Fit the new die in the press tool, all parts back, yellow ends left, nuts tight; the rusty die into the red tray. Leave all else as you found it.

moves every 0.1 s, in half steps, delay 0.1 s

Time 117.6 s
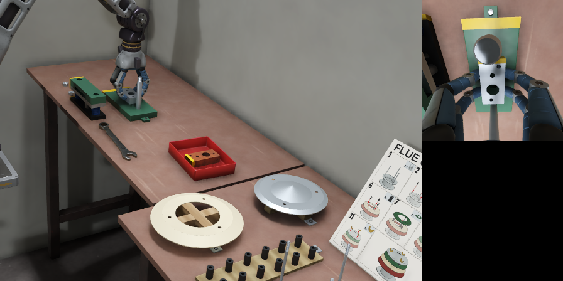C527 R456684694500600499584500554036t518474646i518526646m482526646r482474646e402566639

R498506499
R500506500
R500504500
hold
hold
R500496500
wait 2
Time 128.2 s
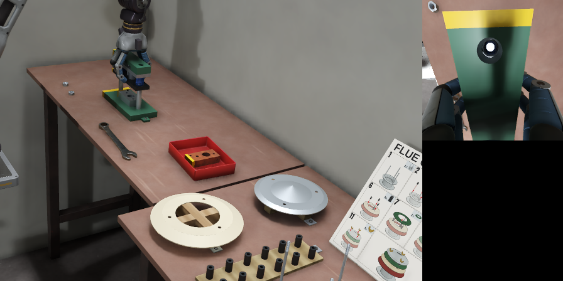C527 R455669694500600500584500554041t518471646i518528646m482529646r482471646e398562634

R500494500
R500494500
R498494499
R498494499
R498496499
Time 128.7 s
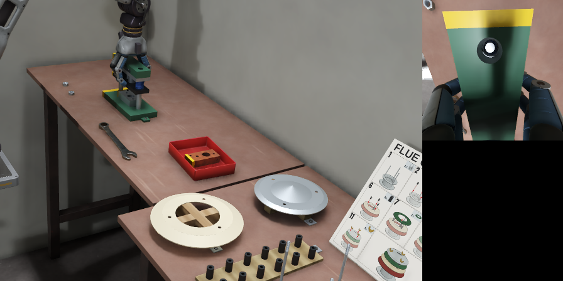C527 R455672694500600500584500554041t518471646i518528646m482529646r482471646e399563635

R498496499
R500494500
R500494500
R498494499
R498494499
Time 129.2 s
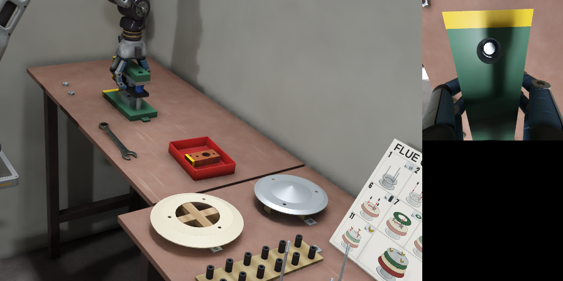C527 R455675694500600500584500554041t518471646i518528646m482529646r482471646e400564636

R500494500
R500494500
R498494499
R498494499
R500496500
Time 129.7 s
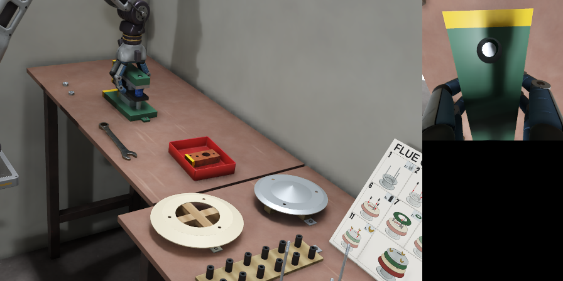C527 R455679694500600500584500554041t518471646i518528646m482529646r482471646e401565637

R500496500
R498494499
R498494499
R498494499
R500496500
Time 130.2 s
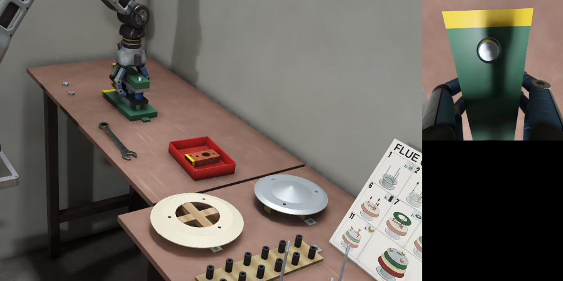C527 R455682694500600500584500554041t518471646i518528646m482529646r482471646e402566638

R498496499
R500484500500500500500
hold
R500486500
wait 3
R500500500t500531487i500458482m500457482r500543482
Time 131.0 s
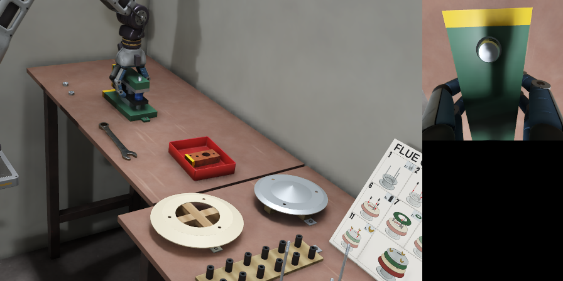C527 R455682694500600500584500554041t518471646i518528646m482529646r482471646e401566638

Rt500521493i500467487m500466487r500534487
Rt500504503i500487501m500487501r500513501
Rt500476505i500518505m500518505r500482505
Rt500458501i500542501m500542501r500459501
Rt500463498i500538499m500538499r500462498
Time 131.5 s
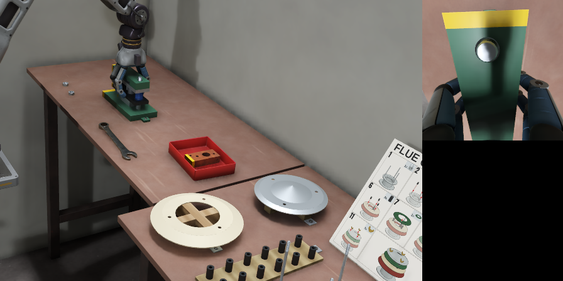C527 R456681694501600500584499554048t518466649i518530649m482530649r482468649e401566638

Rt500479496i500527496m500528496r500473496
Rt500491497i500514496m500513496r500487496
Rt500496499i500508498
Rt500497500
Rt500498500
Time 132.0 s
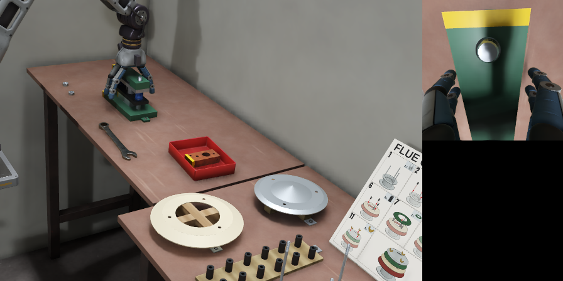C527 R455682694500600500584500554126t518427647i518571647m482571648r482428647e402566638

Rm500501500
R498492499t500505500i500497500m500497500r500504500
R498474499500498500500t500509500i500493500m500493500r500507500
R500454500500486500500t500511500i500491500m500490500r500510500
R500440500500466500500t500510500i500490500m500490500r500510500
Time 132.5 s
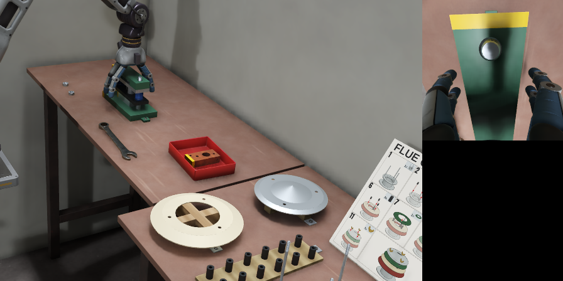C527 R455679694500600500584500554125t518430647i518571647m482570647r482430647e401565637

R499430502500450500500t500508500i500490500m500490500r500511500
R496430502500440500500t500506500i500489500m500489500r500511500
R491434504500436500500t500505500i500489500m500489500r500511500
R485444505500434500500t500505500i500489500m500489500r500511500
R479456508500434500500t500506499i500489499m500489498r500511497
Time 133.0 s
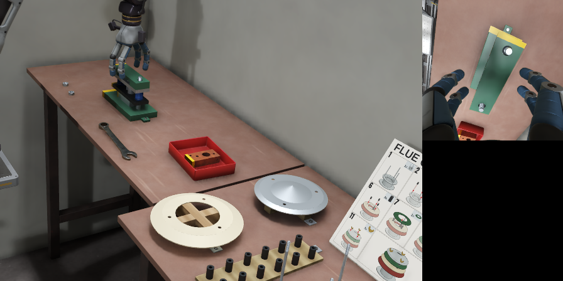C527 R454662694501600500551500586096t518443647i518554647m482554647r482447647e395560632

R472468511500434500500t500507500i500489495m500489494r500512493
R463480515500434500500t500508499i500489490m500489489r500512488
R458492517500436500500t500509498i500490487m500489486r500511487
R450502517500436500500t500509494i500490488m500490489r500510490
R444514520499434502500t500509491i500490493m500490494r500510495
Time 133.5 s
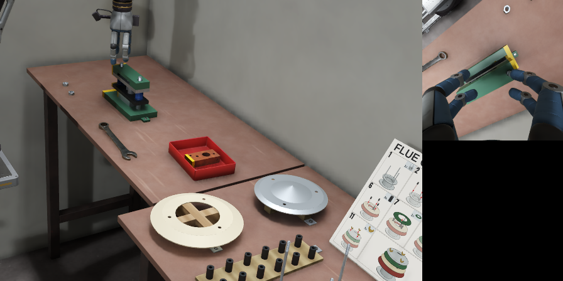C527 R447654697501600500496500600069t518453647i518538640m482537639r482464638e389557630

R437524523499434502500t500509488i500490497m500491498r500509499
R435530524500436500500t500510489i500494499m500495500r500505500
R432532525500436500500t500509493i500495499m500496500r500503500
R432532525502436501500t500508497
R433534523502434501500t500506500i500498500
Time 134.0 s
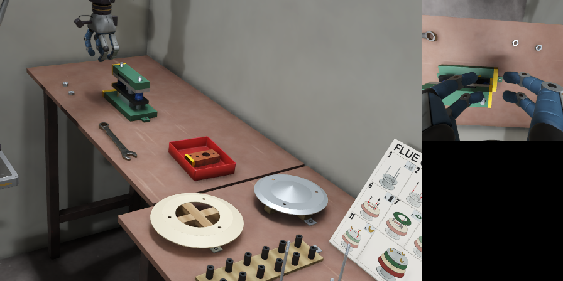C527 R428660704501600500434501575038t518470631i518524631m482524631r482477631e383556632

R435536524500434500500t500502501i500500501
R436538522500436500500t500503500i500500501
R441540521500436500500
R448546518501434503500
R458552517501434503500i500499499
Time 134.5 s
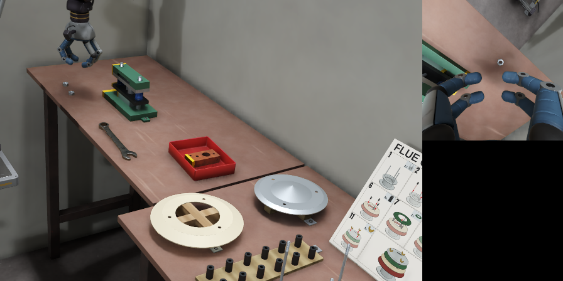C527 R411671710501600500403501522031t518476631i518523631m482523631r482477631e378557637

R471556510500438500500
R486560503500446500500
R496556500502458501500
R500546500502472501500
R500530500500486500500
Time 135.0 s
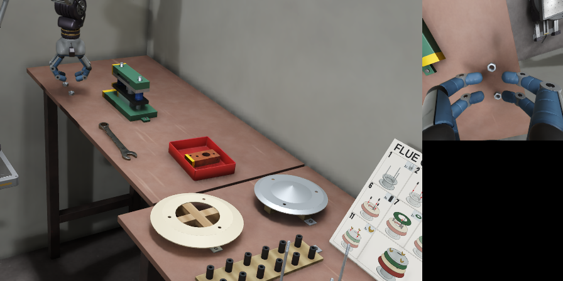C527 R404686712500600500405500469029t518477631i518522630m482523631r482477631e379562646

R500514500
hold
hold
R502510501
R502522501501502498500
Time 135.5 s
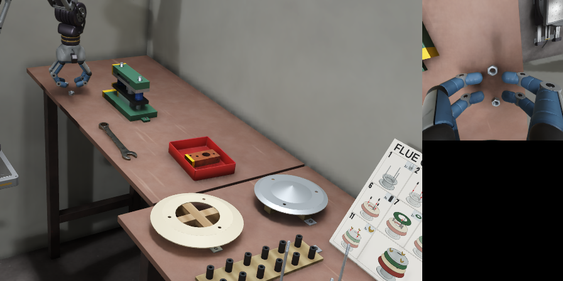C527 R404690712500600500407500463029t518477631i518522630m482523631r482477631e379563648

R502524501499504497500
R500520500t500501500i500499500m500498500r500502500
R500518500t500505500i500495500m500495500r500505500
R500516500r500505500
R500510500t500504500i500495500m500495500r500505500
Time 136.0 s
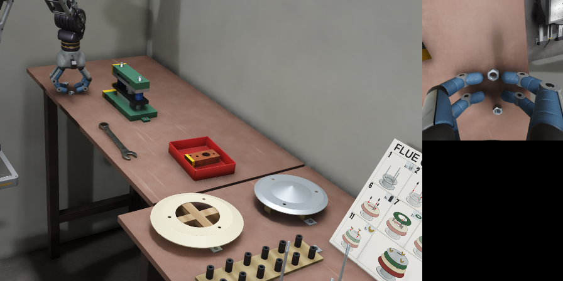C527 R404696713501600500406501465027t518478631i518521630m482521631r482479631e380565651

Rt500503500i500495500m500495500r500505500
Ri500495500m500495500r500505500
R500500500t500503500i500495500m500495500r500505500
Rt500498500i500501500m500495500r500505500
Rt500502498i500496498m500496498r500504498
